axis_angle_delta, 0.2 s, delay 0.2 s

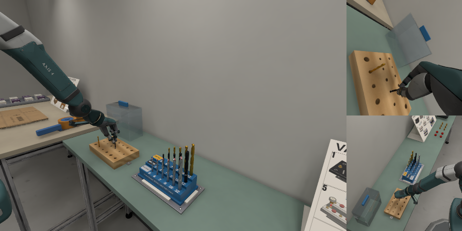R 538 -57 82, 12 -24 -96, 98 18 7, 0, tips 15 40 124, 16 55 125, 6 44 69. Base. Camera 15 -613 460, 85 40 -33, 44 -90 2

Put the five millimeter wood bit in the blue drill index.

position: 0.0 0.0 2.4; rotation: 0.73 -0.15 0.66 0.1; thumb: 0.0 0.5 -0.1; index: 0.0 -0.5 -0.1; middle: 0.0 0.0 -0.1
base: 0.0 0.0 0.0
